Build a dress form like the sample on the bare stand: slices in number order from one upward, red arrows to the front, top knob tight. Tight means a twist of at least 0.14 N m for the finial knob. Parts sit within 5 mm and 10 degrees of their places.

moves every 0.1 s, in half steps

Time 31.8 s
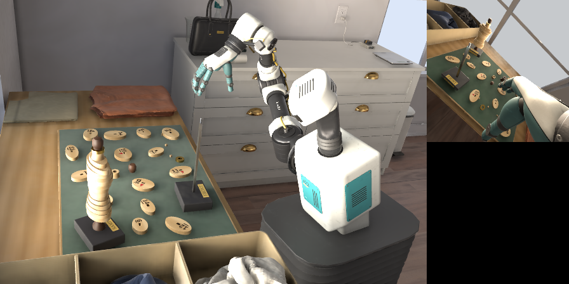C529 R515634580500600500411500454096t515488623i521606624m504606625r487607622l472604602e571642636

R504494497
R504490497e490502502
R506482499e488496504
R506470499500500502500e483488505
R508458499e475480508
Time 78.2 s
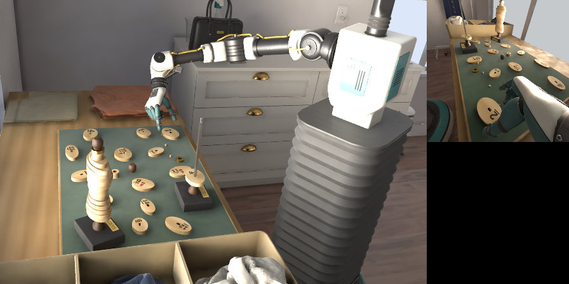C529 R476693632544587476452500412062t515494624i515599625m506543574r490540566l479539559e539623667

R524526492500502500500t500506500i500495500
R520528494t500506500i500495500
R513528496500502500500t500506500i500494500
R509522498t500506500
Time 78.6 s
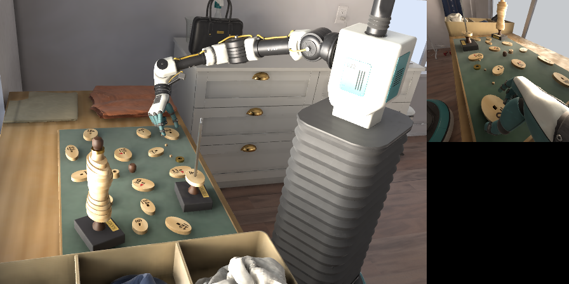C529 R480699631544587476451500413050t515503624i515591625m506543574r490540566l479539559e541625668

R506512499t500506500i500495500
R504504499t500506500i500495500
Rt500505500i500495500
Rt500505500i500495500
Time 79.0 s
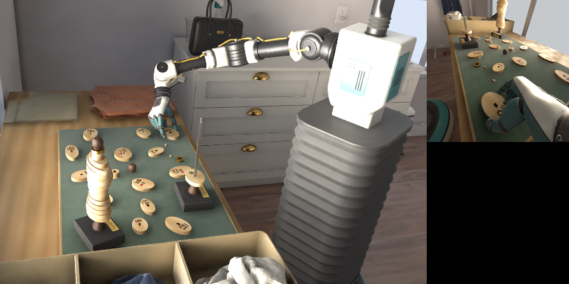C529 R480701631544586476451500413040t515509624i515585625m506543574r490540566l479539559e541627667

R504496499t500504500i500495500
Rt500501500i500499500
Rt500510500i500490500m500500499r500500499l500500499
Rt501520498i501480498m500500497r500500497l501500497
Rt501527496i502473496
Rm500500497r500500497
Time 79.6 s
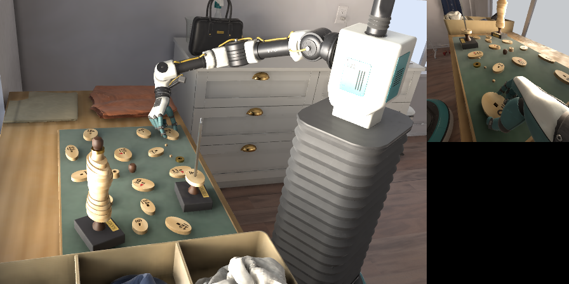C529 R480701631544586476451500413036t515512624i515582625m507543572r490540564l479539557e541627667

Rt502527495i503473495m500500497r500500497l501501498
Rm500500497l501501498
Rt502527495m500500497r500500497l500500498
Rm500500497r500500497l500500498
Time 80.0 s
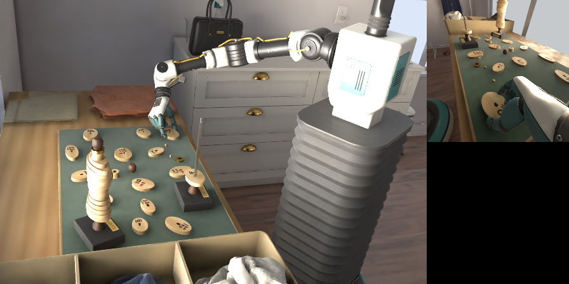C529 R480701631544586476451500413035t515512624i515582626m507544568r490540560l479540554e541627667

hold
Rm500500497r500501497l500501498
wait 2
R503478496m500501498r500501499l500501499
R502460488
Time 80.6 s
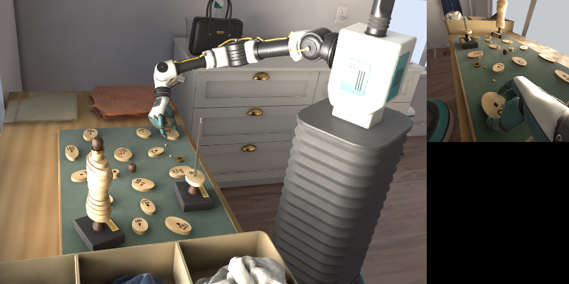C529 R480701631544586475451500413035t515512624i515582626m507544564r490541557l479541552e541626667

R500438467500502502500
R497428440500504502500r499501499
R496430412500506500500
R496438391500508500500
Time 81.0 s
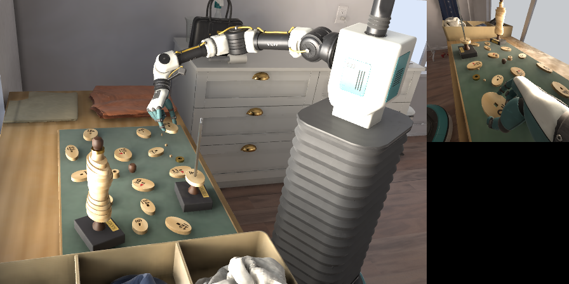C529 R478689620543587475449500414036t515512624i515582626m507545563r490542556l478541551e539615670

R500442380500510500500
R508440381500510500500
R520434386500510500500
R527430391500510500500
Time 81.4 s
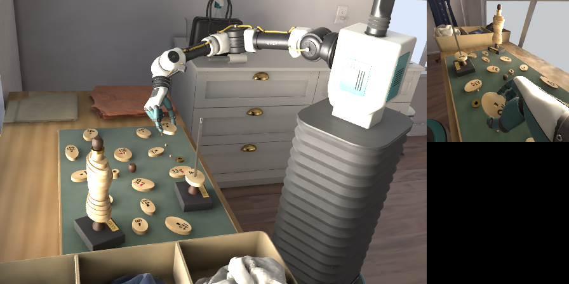C529 R478678597542587472444501417036t515512624i515582626m507545563r490542556l478541551e538614669

R532426396500512502500
R536424397498512502500
R537422401498512500500
R539422402498514498500
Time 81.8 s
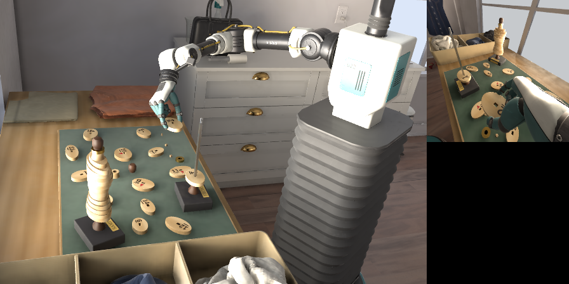C529 R484663577539587469438500421036t515512624i515582626m507545563r490542556l478541551e537616667

R537418403500514500500
R537416403500516500500
R534414405500516500500
R534412405500516500500
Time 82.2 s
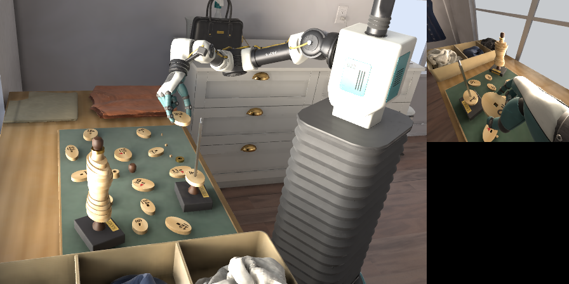C529 R490648558536587465430500428036t515512624i515582626m507545563r490542556l478541551e536636652

R532410408500516500500
R530414416500514500500
R525428431500510500500
R520448449500506500500
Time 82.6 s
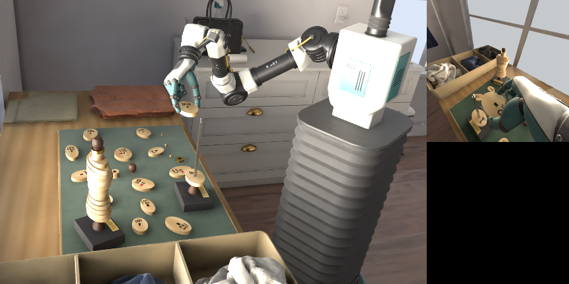C529 R495632541533586462424500435036t515512624i515582626m507545563r490542556l478541551e534648619

R513472474
hold
hold
R502496500
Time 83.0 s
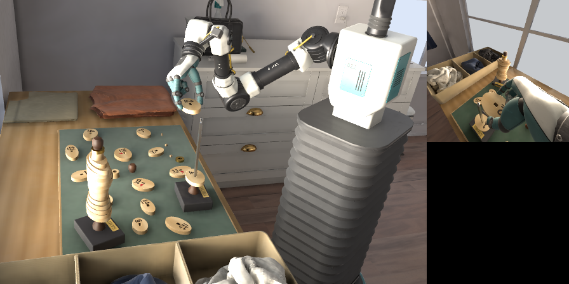C529 R496628538532586461423500436036t515512624i515582626m507545563r490542556l478541551e535648611

hold
hold
hold
hold
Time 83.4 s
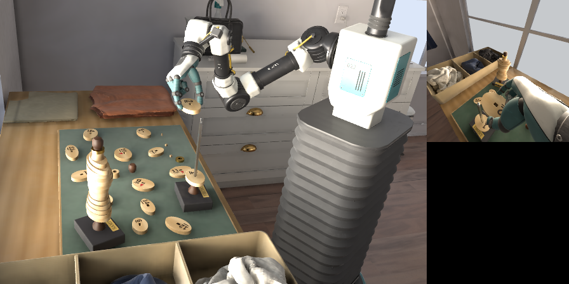C529 R496628538532586462423500436036t515512624i515582626m507545563r490542556l478541551e535648611

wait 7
R502498500
hold
hold
R504496501
hold
R512496492
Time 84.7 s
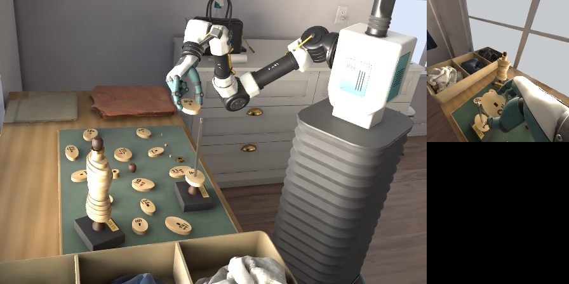C529 R496629538532586461423500436036t515512624i515582626m507545563r490542556l478541551e535648611

R527496477500502500500
R542496463500504500500
R547496458
R539498465
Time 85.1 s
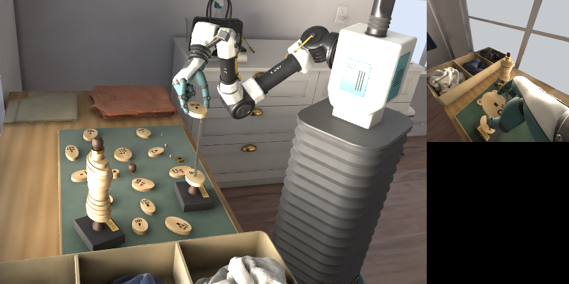C529 R500629533532586461422500437036t515512624i515582626m507545563r490542556l478541551e539651600

R526498479
R512500492
R504502499
hold
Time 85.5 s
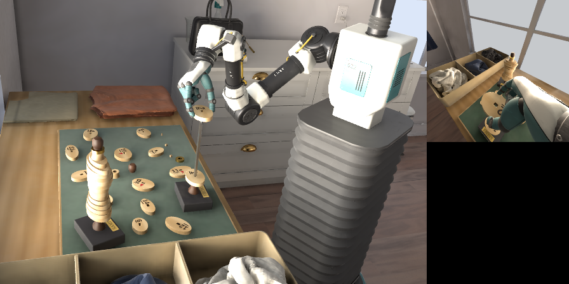C529 R504629529532586461422500437036t515512624i515582626m507545563r490542556l478541551e542653595

hold
hold
hold
R504500501
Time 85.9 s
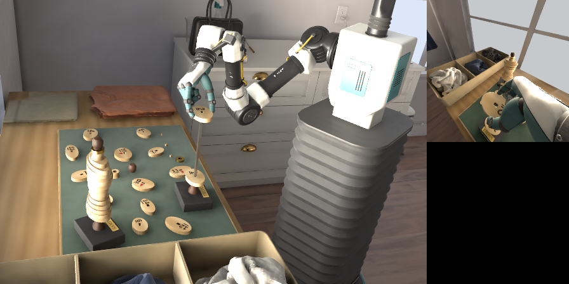C529 R504630529532586461422500437036t515512624i515582626m507545563r490542556l478541551e543653595

R504502499
R504504499
R502502498
R502502500
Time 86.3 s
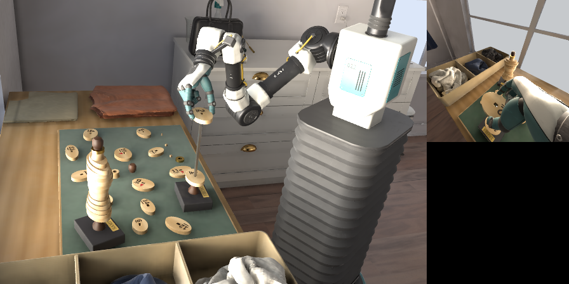C529 R504631529532586461422500437036t515512624i515582626m507545563r490542556l478541551e543654595

R502502500
R504502501
R504504501
R504506499
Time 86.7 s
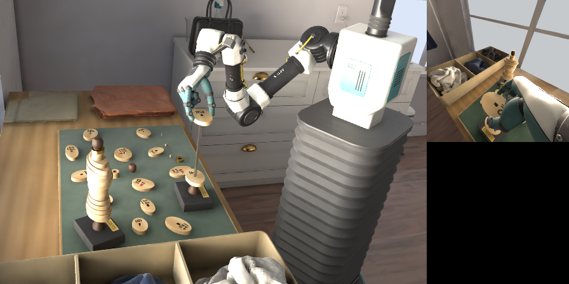C529 R504632529532586461422500437036t515512624i515582626m507545563r490542556l478541551e544654596

R502506498
R504504499
R504500501
hold
hold
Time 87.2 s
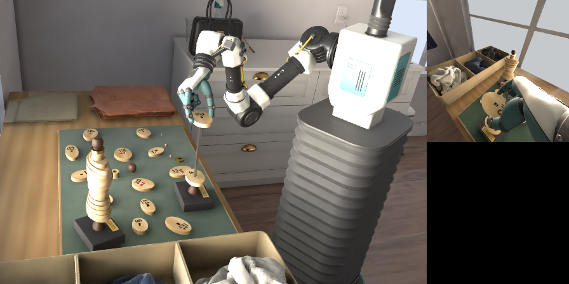C529 R504634529532586461422500437036t515512624i515582626m507545563r490542556l478541551e544655597

hold
R502498500
R502502500
R502508502
R504512501
R504520501
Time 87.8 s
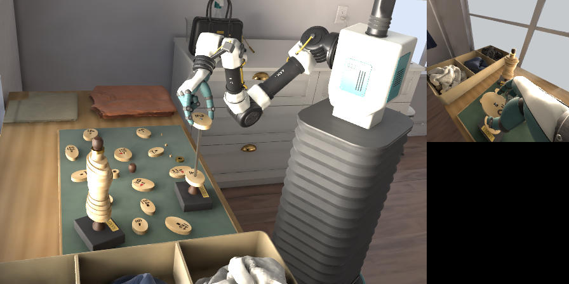C529 R504635529532586461422501437036t515512624i515582626m507545563r490542556l478541551e545656598

R504532499
R502556500
R502572500
R504590501
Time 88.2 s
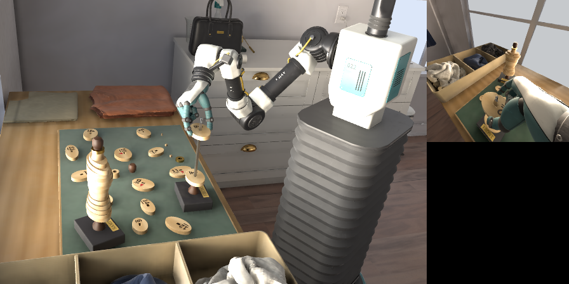C529 R504646529532586461422501437036t515513624i515582626m507545563r490542556l478541551e549661602

R504596501
R504600501
R502600500
R504592501
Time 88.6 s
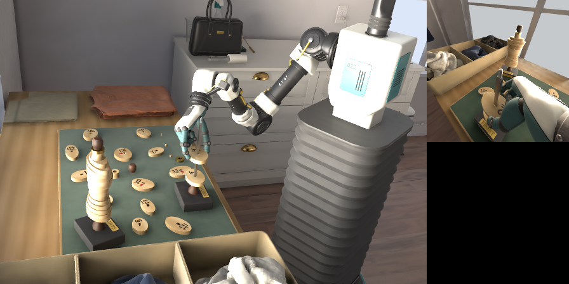C529 R504666529532586461422501437036t515513624i515582626m507545563r490542556l478541551e558669608

R504578501
R504556501
R502536498
R502516498
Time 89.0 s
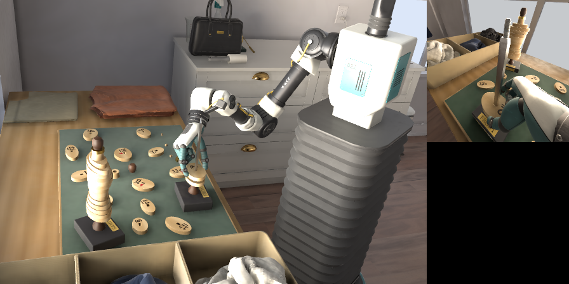C529 R504678529532586461422500437036t515513624i515582626m507545563r490542556l478541551e563672610

R504506501
hold
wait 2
Rt502513499i501486499
R502496498500498500500t501500500i500499500
